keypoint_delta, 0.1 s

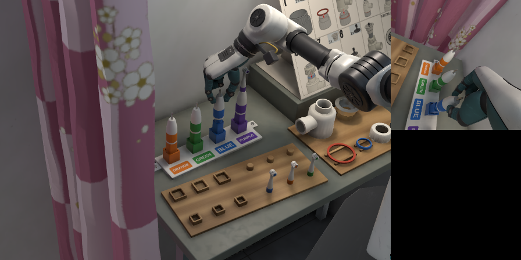R 93 989 1245, -1 100 -1, -98 -1 -22, 8, tips 15 29 124, 16 61 125, 7 45 63, -10 43 56, -22 42 51. Base. Camera 1930, 2 66 75, 100 -4 0

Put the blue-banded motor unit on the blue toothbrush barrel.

R501509500491500499507500502t501510497i501491497m500500500r500500500l500500500 B500500500
